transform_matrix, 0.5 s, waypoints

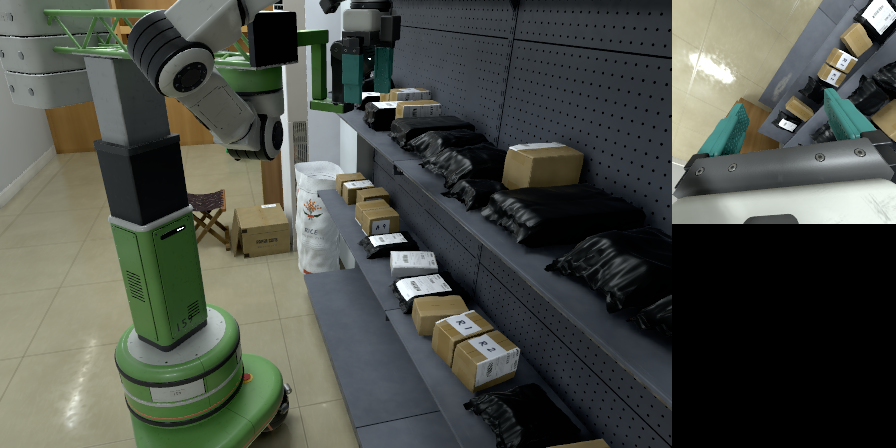R 656 -76 736, 0 0 -100, 0 100 0, 94. Camera 1021 -780 867, -47 77 -43, 85 52 0
matrix: -1.000 -0.001 -0.001 0.656 -0.001 1.000 0.004 -0.076 0.001 0.004 -1.000 0.736; gripper: 0.094

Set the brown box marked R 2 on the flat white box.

matrix: -0.996 -0.058 0.066 0.705 -0.052 0.994 0.092 -0.078 -0.071 0.088 -0.994 0.548
